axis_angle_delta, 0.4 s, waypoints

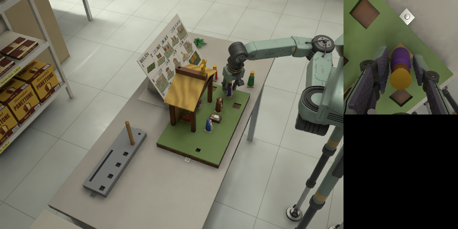R 611 -183 72, 12 -12 -99, -70 -72 0, 36. Base. Camera 289 904 1142, 35 -57 -74, -89 -45 -7

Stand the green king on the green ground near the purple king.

position: 0.0 0.0 0.7; rotation: 0.62 0.00 0.78 0.5; gripper: 4.1
base: 0.0 0.0 0.0
